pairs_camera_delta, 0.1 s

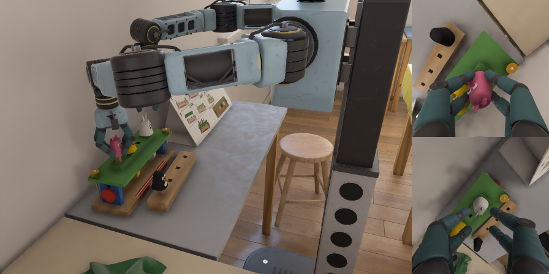R -186 -100 1059, -8 88 47, 92 -11 38, 31, tips 19 -24 131, 19 24 131, -19 24 131, -19 -24 131. L -248 35 949, 4 88 47, -92 21 -32, 14, tips 20 14 129, 19 -16 130, -19 -17 130, -19 17 130. Base. Camera 631, -3 -88 -47

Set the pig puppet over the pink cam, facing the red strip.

R: position x=+0 y=+0 z=+0 grip=+1 thumb thumb_x=+0 thumb_y=+0 thumb_z=+0 index index_x=+0 index_y=+0 index_z=+0 middle middle_x=+0 middle_y=+0 middle_z=+0 ring ring_x=+0 ring_y=+0 ring_z=+0 | L: position x=+1 y=+7 z=+4 rotation rx=+0.0 ry=-0.1 rz=+0.1 grip=-14 thumb thumb_x=-1 thumb_y=-7 thumb_z=-2 index index_x=+1 index_y=+15 index_z=-6 middle middle_x=+1 middle_y=+15 middle_z=-6 ring ring_x=+1 ring_y=-16 ring_z=-6
